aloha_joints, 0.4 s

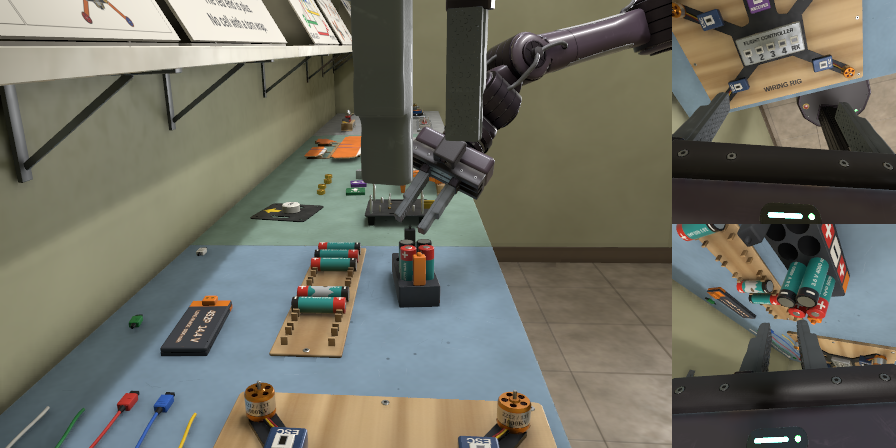R joints 67 50 -85 102 -35 -2 37, 543 -45 109, 33 65 -69, -92 6 -38, 26. L joints -1 127 5 119 -73 34 126, 378 388 289, 0 0 -100, 0 -100 0, 110. Torso joints 785. Base. Camera 286 672 333, 44 -85 -29, -89 -45 -4
[-0.010, 2.218, 0.088, 2.073, -1.279, 0.592, 2.195, 1.00, 1.178, 0.869, -1.488, 1.775, -0.618, -0.037, 0.643, 0.24, 0.785, 0.000, 0.000, 0.000]

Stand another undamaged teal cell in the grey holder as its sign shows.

[-0.006, 2.220, 0.088, 2.073, -1.282, 0.596, 2.194, 1.00, 1.376, 0.626, -1.676, 1.704, -0.632, -0.295, 0.087, 0.24, 0.784, 0.000, 0.000, 0.000]
